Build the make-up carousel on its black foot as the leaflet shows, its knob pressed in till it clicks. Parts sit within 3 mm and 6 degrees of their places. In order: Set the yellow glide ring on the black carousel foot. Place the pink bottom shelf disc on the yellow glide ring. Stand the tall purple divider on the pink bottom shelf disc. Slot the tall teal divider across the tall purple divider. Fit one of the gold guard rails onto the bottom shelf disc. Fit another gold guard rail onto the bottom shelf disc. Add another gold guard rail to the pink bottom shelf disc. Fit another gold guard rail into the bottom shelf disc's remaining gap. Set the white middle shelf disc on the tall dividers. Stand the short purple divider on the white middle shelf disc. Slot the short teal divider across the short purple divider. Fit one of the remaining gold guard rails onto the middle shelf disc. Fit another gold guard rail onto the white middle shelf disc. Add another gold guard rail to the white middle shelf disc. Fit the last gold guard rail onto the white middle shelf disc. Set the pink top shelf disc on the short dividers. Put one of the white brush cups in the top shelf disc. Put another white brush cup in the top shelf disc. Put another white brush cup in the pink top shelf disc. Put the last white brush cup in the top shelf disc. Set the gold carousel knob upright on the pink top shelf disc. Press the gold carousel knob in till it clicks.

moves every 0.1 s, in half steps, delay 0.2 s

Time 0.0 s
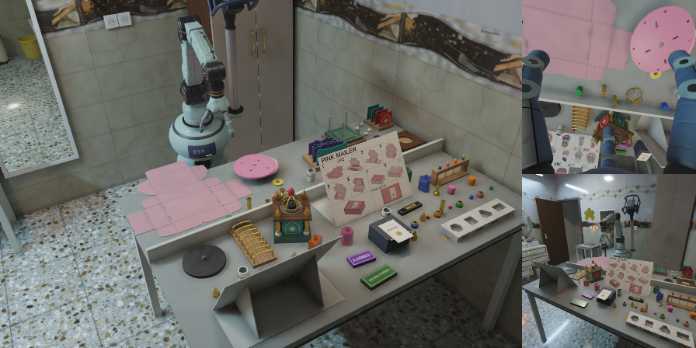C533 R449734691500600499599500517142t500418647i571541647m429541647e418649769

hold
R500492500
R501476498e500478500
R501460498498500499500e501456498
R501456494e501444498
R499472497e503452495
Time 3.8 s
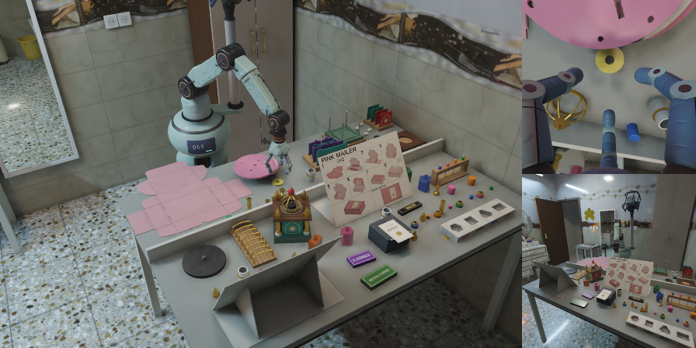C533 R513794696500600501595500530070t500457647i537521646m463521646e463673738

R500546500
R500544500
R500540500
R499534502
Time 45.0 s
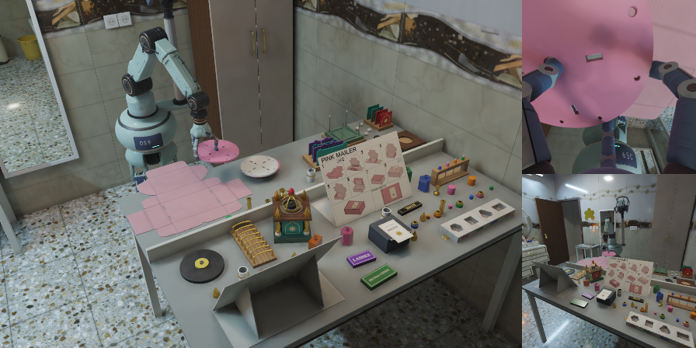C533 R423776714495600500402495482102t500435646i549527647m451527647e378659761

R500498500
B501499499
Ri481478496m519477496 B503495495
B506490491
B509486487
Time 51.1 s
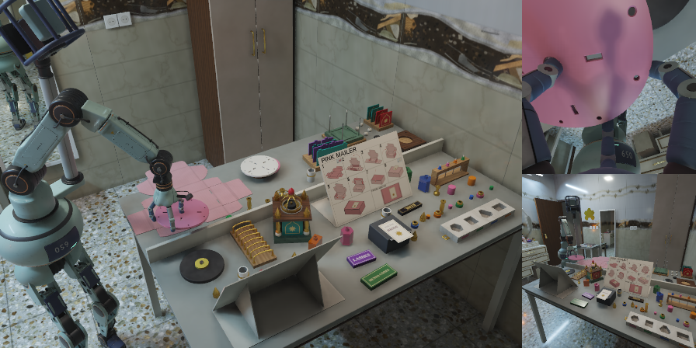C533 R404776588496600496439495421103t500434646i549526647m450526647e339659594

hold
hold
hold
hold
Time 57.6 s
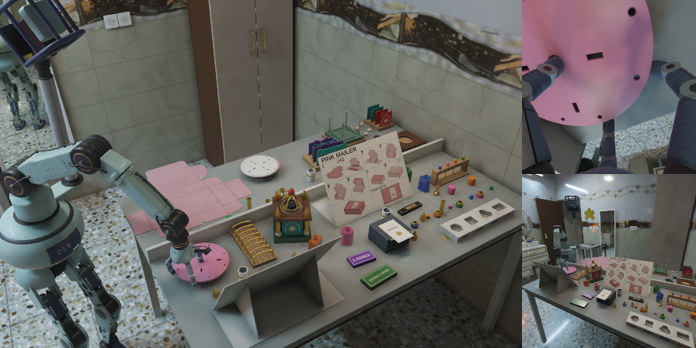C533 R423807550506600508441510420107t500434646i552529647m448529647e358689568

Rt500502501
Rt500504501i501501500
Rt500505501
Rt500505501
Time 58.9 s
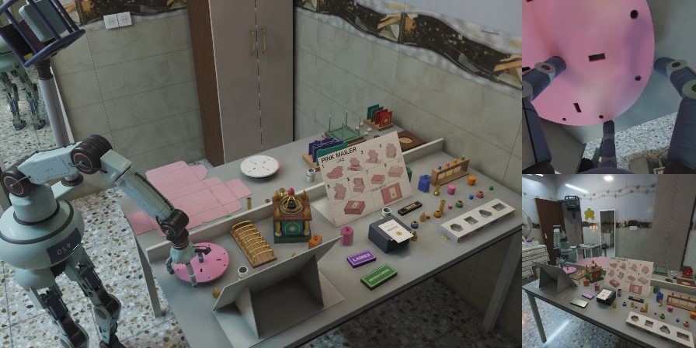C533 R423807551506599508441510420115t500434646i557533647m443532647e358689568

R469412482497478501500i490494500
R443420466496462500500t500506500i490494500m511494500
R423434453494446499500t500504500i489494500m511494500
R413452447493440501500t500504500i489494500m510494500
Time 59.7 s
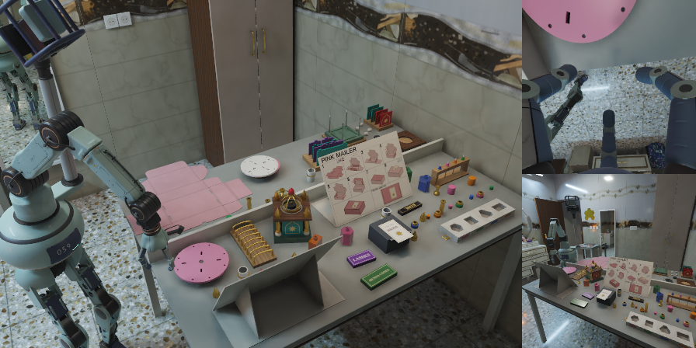C533 R402781537503600504489504401074t500450647i537521647m463521647e339664566

R446486465496462503500t500512500i489494500m511494500
R459490475496470503500t500512500i489494500m511494500
R470492481497478501500t500512500i495497500m505497500
R484496489499488502500t500512500i495497500m505497500
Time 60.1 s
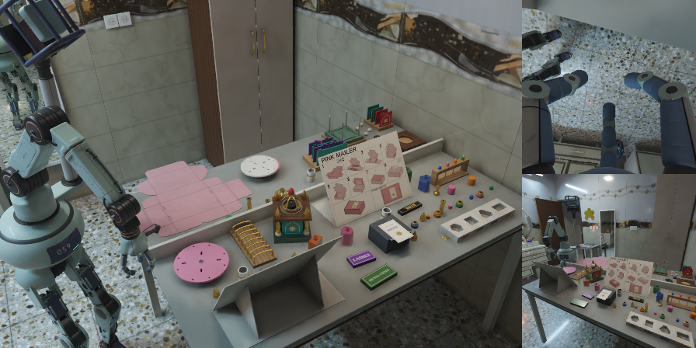C533 R387777528501600501523501403045t500465647i524514647m476514647e331658564

Rt500502499i496497498m504497498
Rt500502499i493496498m507496498
Rt500502499i498499499m502499499
Rt500505499i498499499m503499499
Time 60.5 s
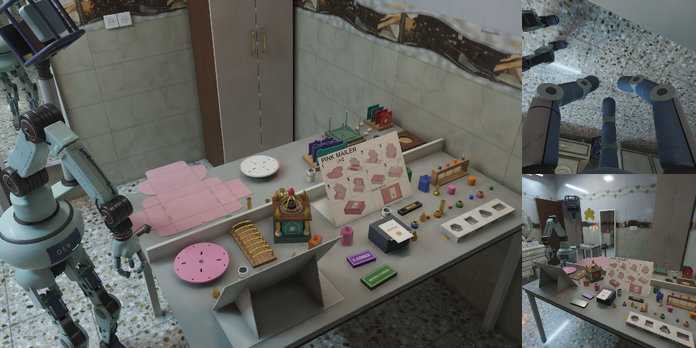C533 R383776525500600500534500406025t500478647i517510647m483509647e329657563

hold
Rt500502500 B494502503
Rt500498501i501501501m498501501 B485506507
Rt500500501i499499500m501499500 B474510512
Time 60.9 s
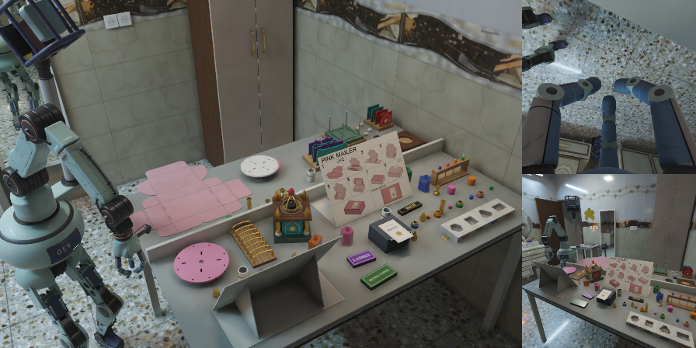C533 R383776525500600500533500406017t500481645i513508645m487508645e329657563

Rt500499501i501501501m499500501 B464513517
Rt500502499i498499499m501499499 B455516522
Rt500501500i503502501m497502501 B448519525
B443520527
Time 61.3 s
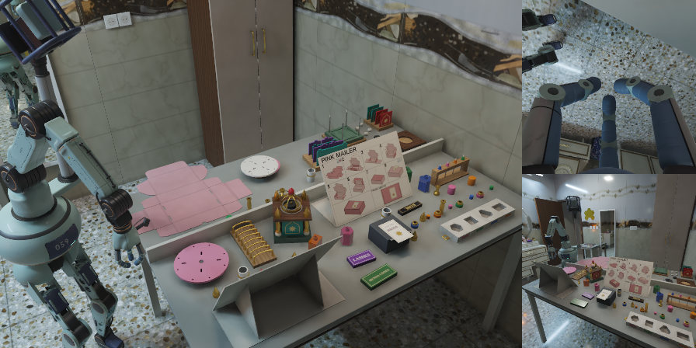C533 R379776537500600500537500407017t500481646i513508645m487507645e323657574

Rt500500501 B440521528
B438522529
R497498501 B440521529
B442520528
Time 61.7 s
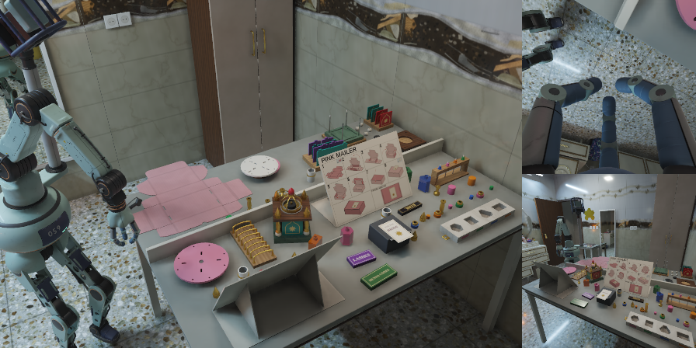C533 R367776566500600500544500410020t500481646i516509646m485509646e309657597

B448519525
B454517522
B461514519
B471510514
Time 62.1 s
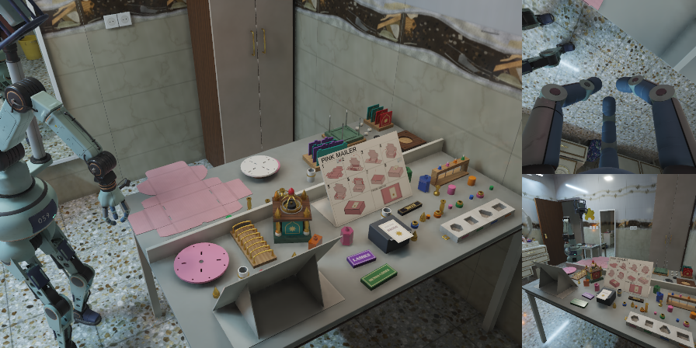C533 R352775594500600500552500414021t500481647i516509646m485509646e291657621

B481507509
B492503504
B499502503
B502505507
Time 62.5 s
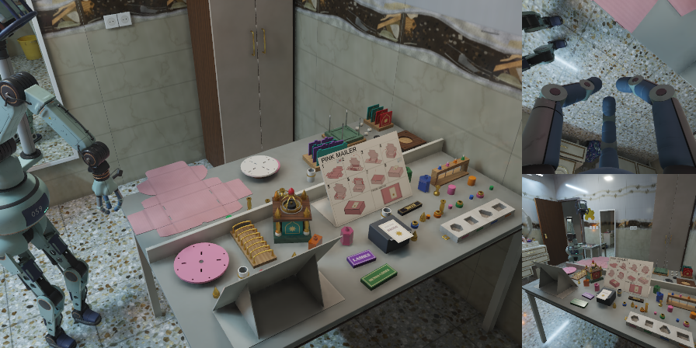C533 R343775609500600500555500417021t500481647i516509646m485509646e281657633

B502509513
B501513519
B501517524
B502521529
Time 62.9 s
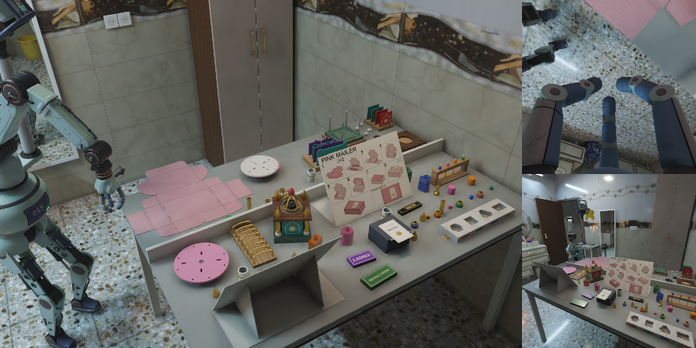C533 R345776613500600500557500418021t500481647i516509646m485509646e283657636

B503525534
B503528539
B503530543
B503532546
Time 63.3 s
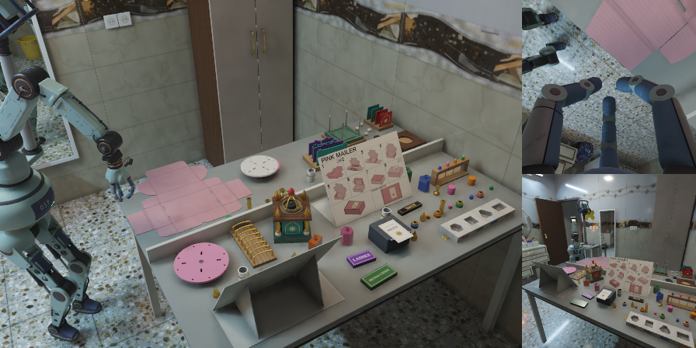C533 R351776632500600500564500423021t500481647i516509646m485509646e287657649

B504534549
B504536551
B504537552
B504538554
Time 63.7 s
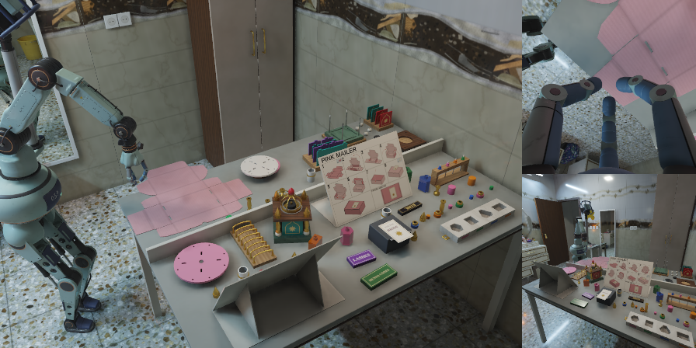C533 R359776663500600500574500433021t500481647i516509646m485509646e293657671

B504538555
B504538554
B503537553
B503536551
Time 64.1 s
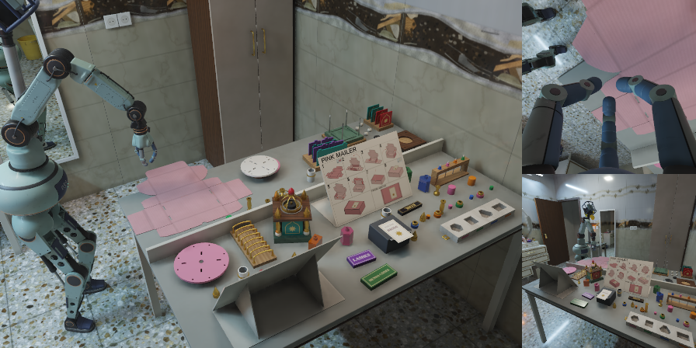C533 R362776700500600500584500446021t500481647i516509646m485509646e296657697

B504534549
B504532545
B503530542
B503527539
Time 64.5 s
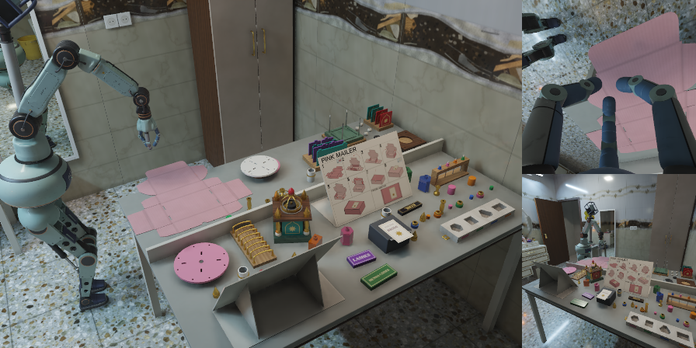C533 R359776736500600500592500460021t500481647i516509646m485509646e294657722

B503523533
B502520528
B502516524
B502512518
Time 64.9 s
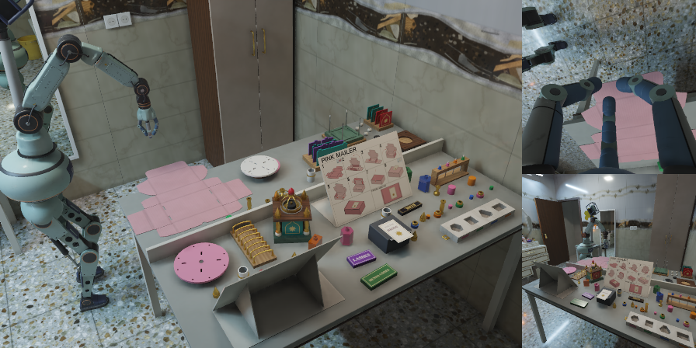C533 R353776763500600500596500471021t500481647i516509646m485509646e290657741

B501509512
B501505506
hold
hold
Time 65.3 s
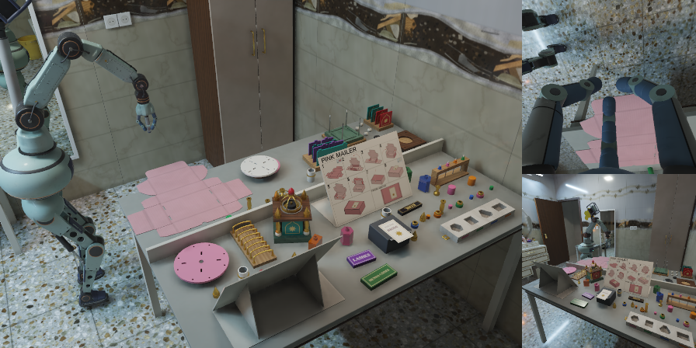C533 R349776775500600500597500477021t500481647i516509646m485509646e287657750

hold
hold
hold
B501500500
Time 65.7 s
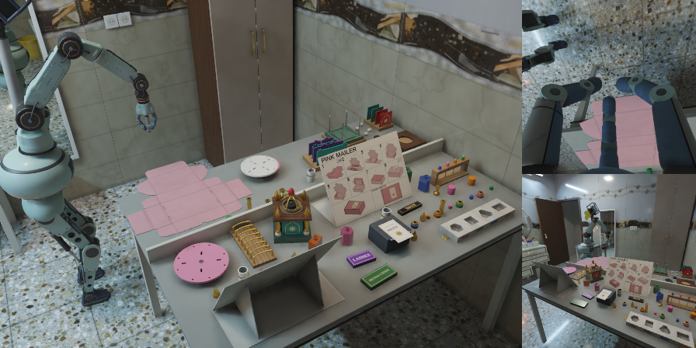C533 R349776775500600500597500477021t500481647i516509646m485509646e287657751

B504501498
B509504496
B515506494
B520507492
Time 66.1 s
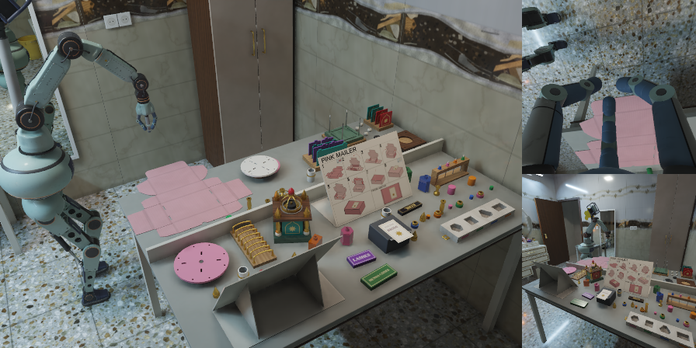C533 R349775775500600500597500477021t500481647i516509646m485509646e288657751

B524508490
B529510488
B533512486
B537513484
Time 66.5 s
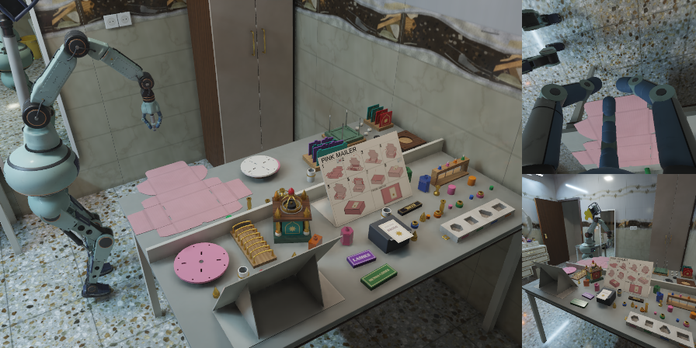C533 R356775779500600500597500475021t500481647i516509646m485509646e295657756

B541514483
B545516481
B549517479
B552518478
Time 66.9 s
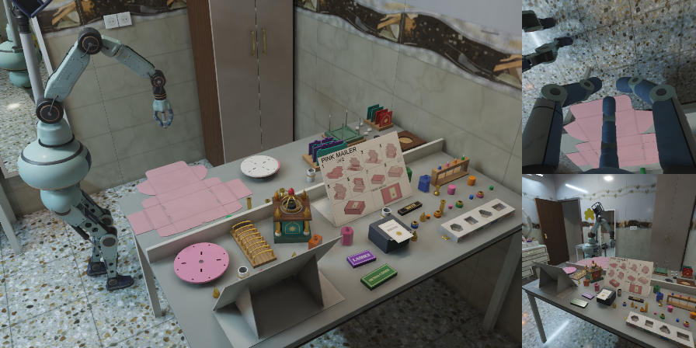C533 R371775785500600500595500470021t500481647i516509646m485509646e308657764

B556519477
B558520476
B560520475
B563521473
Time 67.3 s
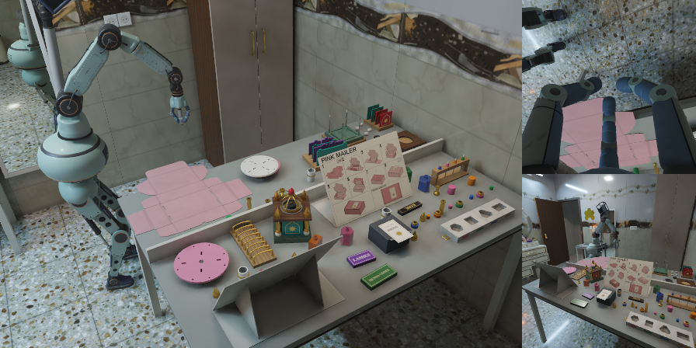C533 R392775792500600500593500464021t500481647i516509646m485509646e328657776

B565522473
B567523472
B567523472
B568523471
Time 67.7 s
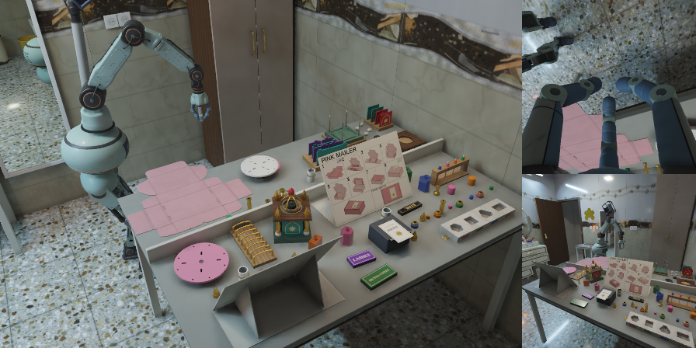C533 R418776799500600500590500456021t500481647i516509646m485509646e353657788

B568523471
B570523470
B570523471
B570524471
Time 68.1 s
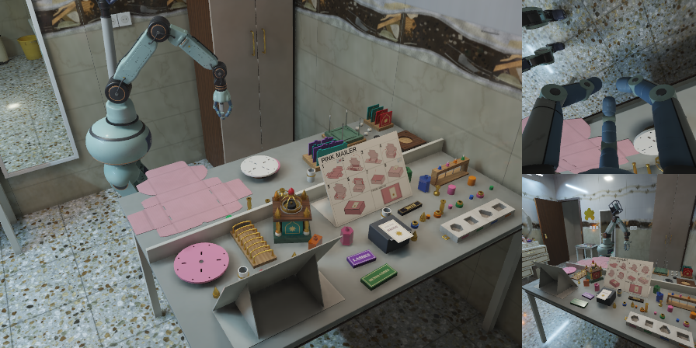C533 R447775803500600500586500448021t500481647i516509646m485509646e381657799

B567523472
B567523472
B565522473
B564522473
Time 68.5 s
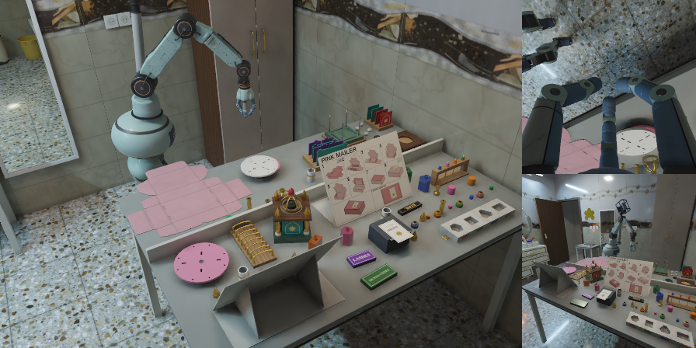C533 R477776806500600500581500441021t500481647i516509646m485509646e411657807

B563521474
B560520475
B555519477
B552518478
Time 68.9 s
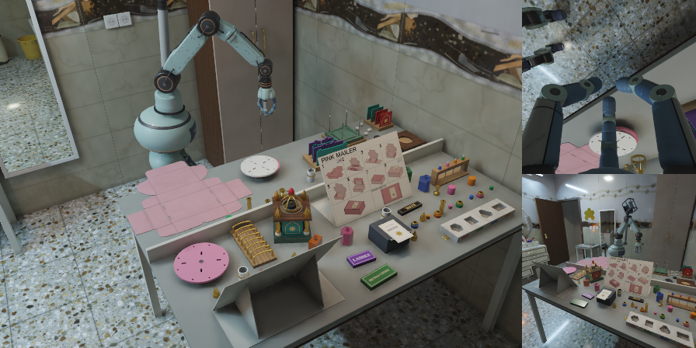C533 R505776806500600500576500435021t500481647i516509646m485509646e439657812

B549517479
B546516480
B542514482
B538513484
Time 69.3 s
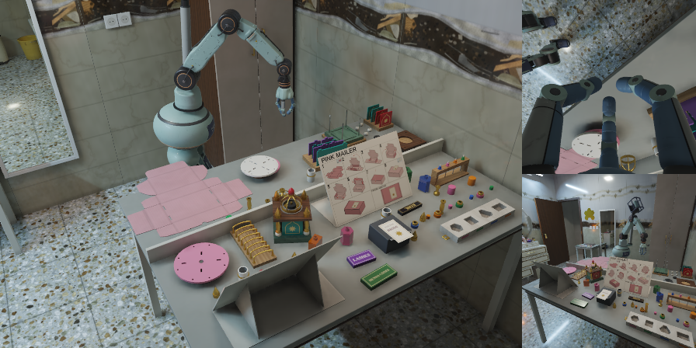C533 R528776804500600500571500429021t500481647i516509646m485509646e463657815

B533512486
B529510488
B525509490
B520507492
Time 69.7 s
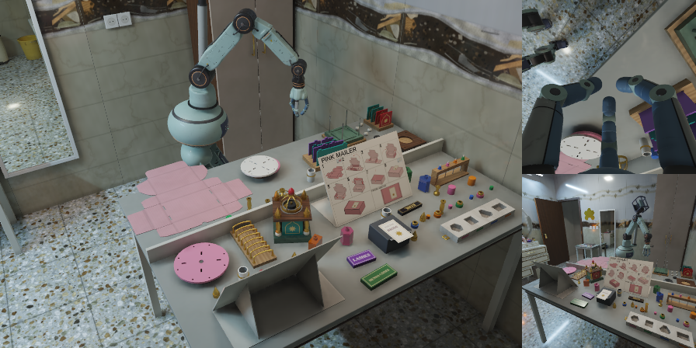C533 R545776801500600500567500426021t500481647i516509646m485509646e480657815

B515506493
B510504495
B506502498
hold
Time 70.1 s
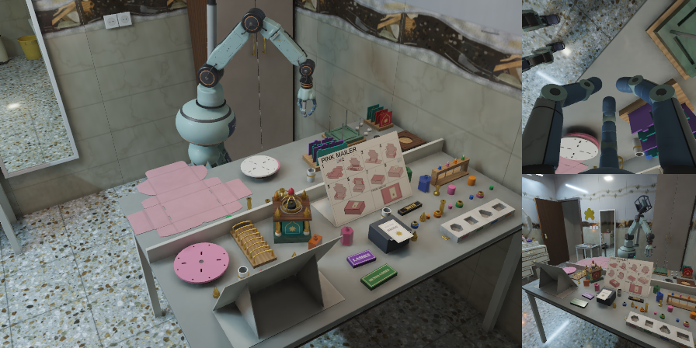C533 R554776799500600500565500424021t500481647i516509646m485509646e489657815

hold
hold
hold
hold
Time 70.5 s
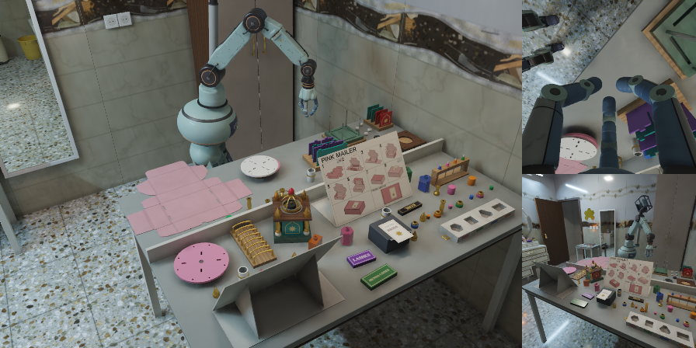C533 R555776799500600500565500424021t500481647i516509646m485509646e491657815

R505500478500504500500
R513498452500508500500
R520496427500510500500
R525496411500512500500
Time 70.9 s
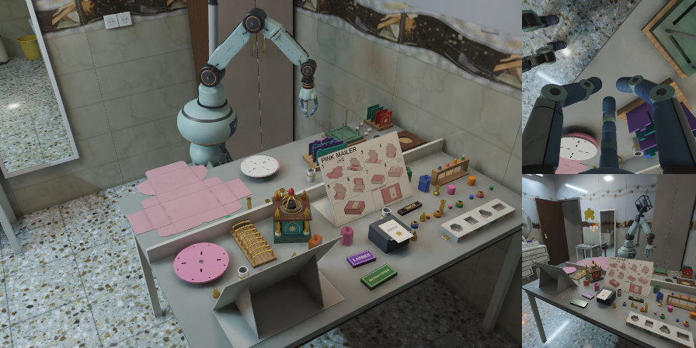C533 R555776798500600500564500423021t500481647i516509646m485509646e491657815

R528496397500516500500
R530496393500516500500
R529496390498516499500
R527496398498514499500
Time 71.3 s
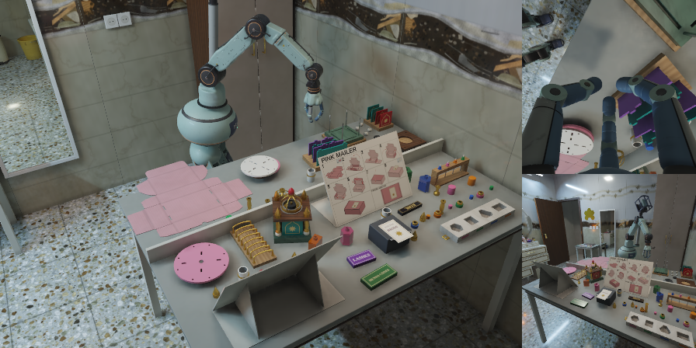C533 R561774779500600500556501417021t500481647i516509646m485509646e495663806

R526496409498514499500
R522496419498512499500
R519496433500510500500
R515498444500508500500
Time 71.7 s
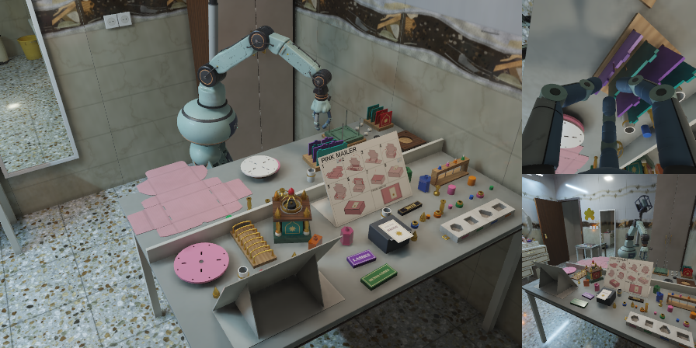C533 R567773756500600500546500411021t500481647i516509646m485509646e499674795

R512500454498508499500
R511498465498506499500
R506498481
R501500494
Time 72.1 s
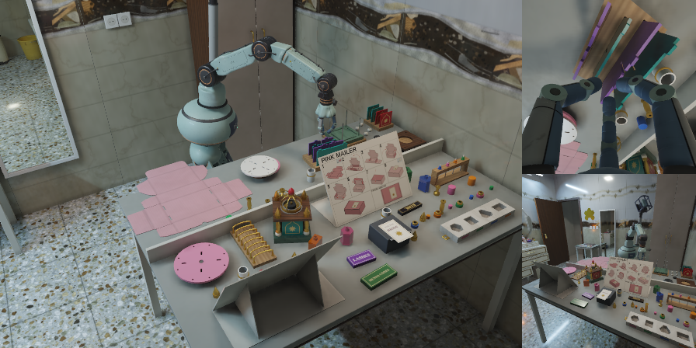C533 R571773743500600501540501408021t500481647i516509646m485509646e502684787

hold
hold
R504526493
R507552488
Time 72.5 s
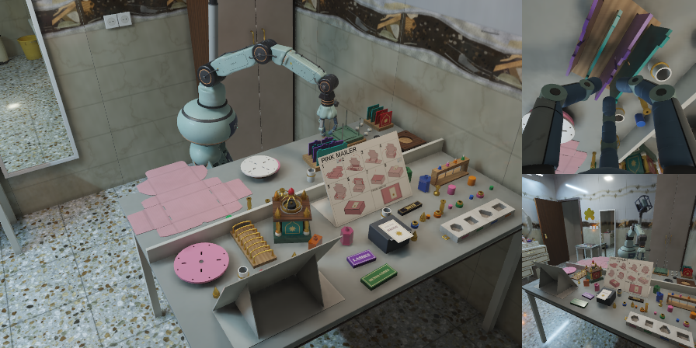C533 R572773741500600500539500408021t500481647i516509646m485509646e502686786

R507564488
R505560491
R502548497
R500534500
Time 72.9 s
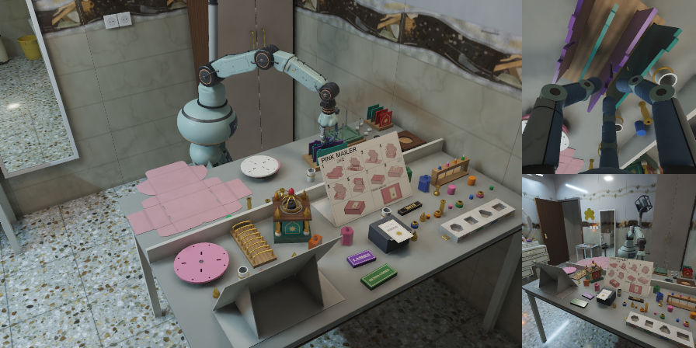C533 R573783738500600500539500408021t500481647i516509646m485509646e504692784

R499518502
hold
hold
hold
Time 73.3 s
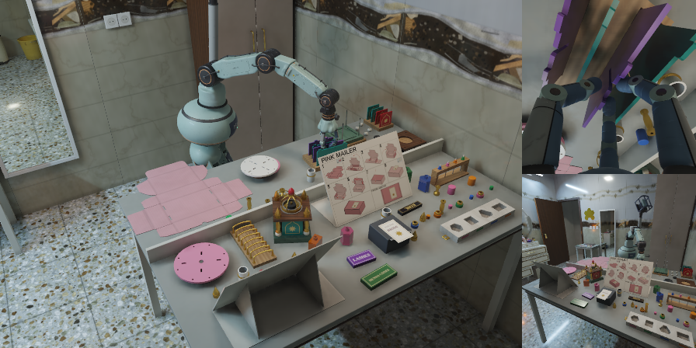C533 R573790738500600500539500408021t500481647i516509646m485509646e506696783

Rt500505500i497498500m503498500
hold
Rt500505500i496498500m504498500
Rt500505500i496498500m504498500
Rt500505500i496498500m504498500
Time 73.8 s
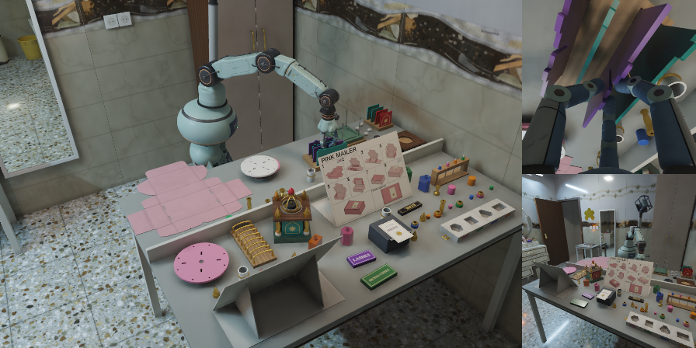C533 R573790738500600500539500408014t500486647i514508646m487508646e505696783

Rt500503500i496498500m504497500
Rt500500499i500499500m502498500
Rt500509495i491494494m509494494
Rt500517490i482489487m518488486
Rt500523486i476485481m523485481
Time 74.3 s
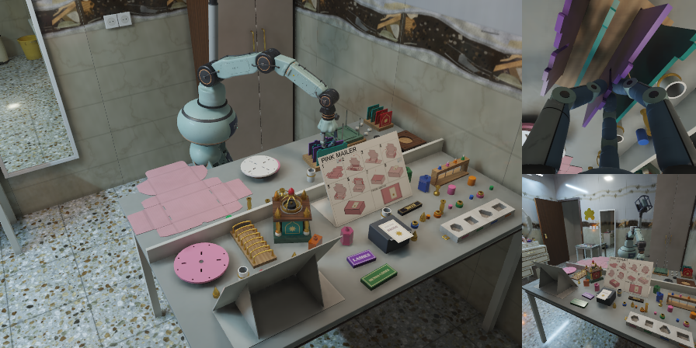C533 R573790738500600500539500408008t500488647i511507647m490507647e505696783

Ri481486485m519485484
hold
Rm518485485
Ri483485486
hold
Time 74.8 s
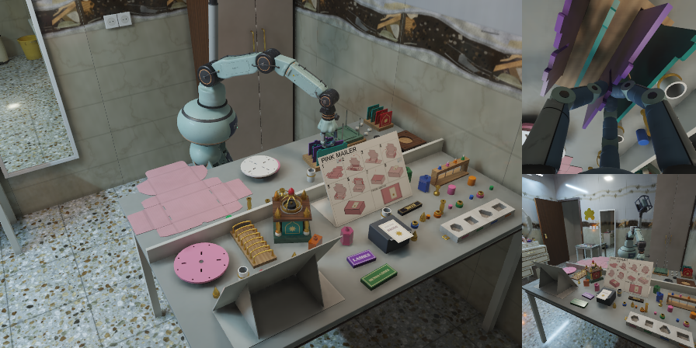C533 R573790738500600500539500408001t500491646i506506644m494506644e505696783

R502486501
R502462501
R500432500
R498406499i484484486m517484485
R499390511
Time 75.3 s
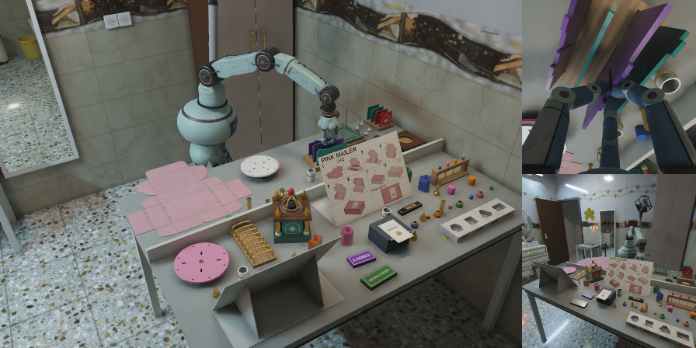C533 R573784738500600500539500408001t500490646i506505644m494506644e505694784

R495390529500502500500
R490396554500504500500
R485410576499506502500
R482422593501508503500m516483486
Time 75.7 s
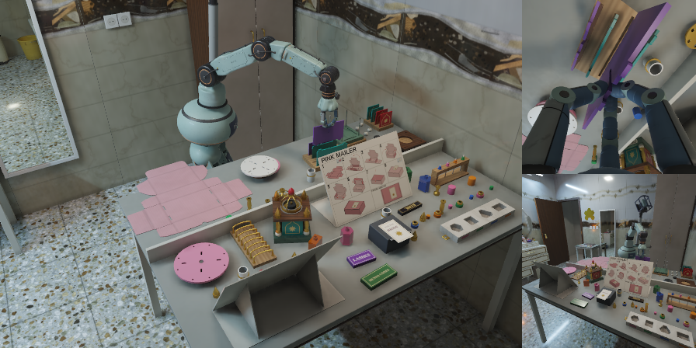C533 R572761743501600500538499408001t500490646i506505644m494505644e501682787

R482436602502508501500
R480454610502508501500
R477474615502510501500i485483487
R476486622500510500500
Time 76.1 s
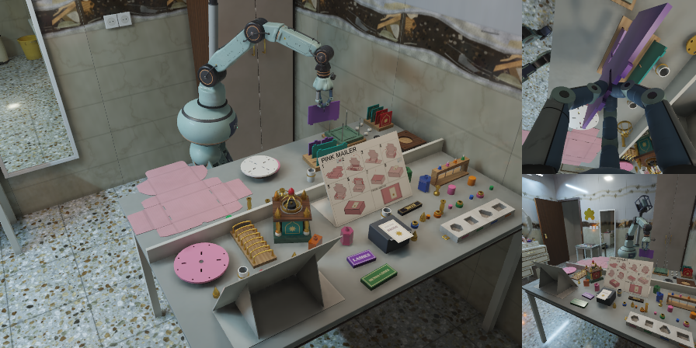C533 R568745764500600499533499406001t500490646i506505644m494505644e493664800

R478492618500510500500
R480494610502508501500
R482494598502506501500
R484496583502506501500t500522486i486483486m515483486
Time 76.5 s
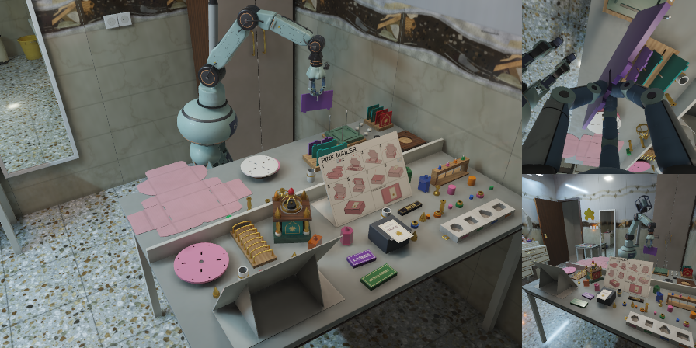C533 R563742790500600499526499403001t500490646i506505644m494505644e485653813

R486496570502506501500
R490496559502506501500
R492496548
R495498529500502500500
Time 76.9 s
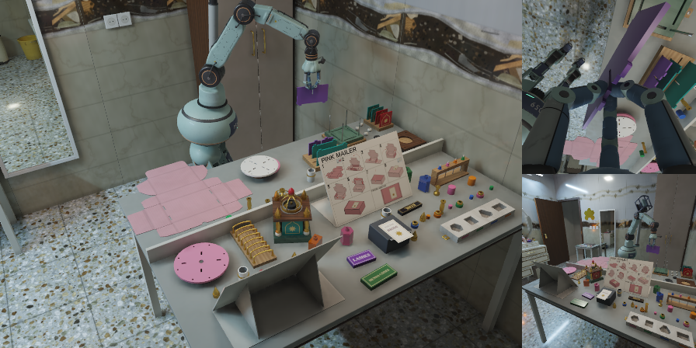C533 R559741807500600499521499402001t500490646i506505644m494505644e479648821

Ri487483487m514483487
R499500502
hold
hold
